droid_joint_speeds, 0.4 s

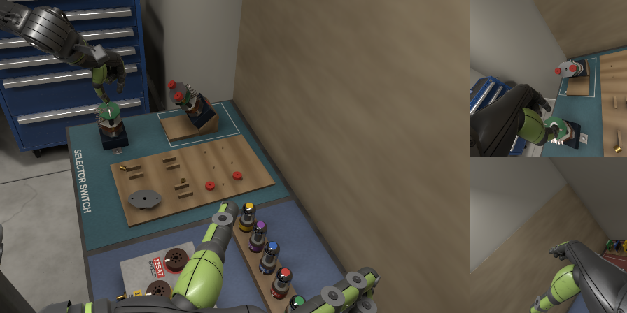R joints 43 68 1 141 -137 80 -50, 447 -292 437, 82 55 -14, 56 -82 6, 96, tips 15 -12 123, 21 106 124, 4 106 125, -13 107 122, -28 104 102. L joints 87 83 -79 139 56 -97 92, 378 359 161, 5 1 -100, -76 -65 -5, 17, tips 15 -24 124, 15 -68 125, 6 -44 74, -10 -40 66, -21 -39 60. Torso joints 423. Base. Camera 328 -418 684, 32 65 -69, 92 -37 9

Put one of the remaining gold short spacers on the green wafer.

[0.00, 0.00, 0.00, 0.00, 0.00, 0.01, 0.00, 0.00, 0.000, 0.000, 0.000, 0.000, 0.000, 0.000, 0.000, 0.000, 0.000, 0.000, 0.000, 0.000, 0.000, 0.000, 0.000, -0.02, -0.57, -0.25, -0.08, -0.44, 0.32, -0.12, 1.00, 0.002, -0.020, -0.002, 0.003, 0.023, -0.005, 0.000, 0.001, -0.005, 0.000, 0.000, -0.005, -0.001, -0.001, -0.005, 0.000, 0.000, 0.000, 0.000]
